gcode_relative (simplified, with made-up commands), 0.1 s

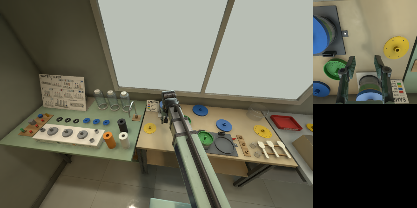R 592 180 128, 1 -1 -100, 0 100 -1, 44. Base. Camera 38 181 801, 73 9 -67, 13 -99 0

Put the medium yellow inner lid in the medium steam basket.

G91 G1 X4.8 Y22.1 Z-6.3
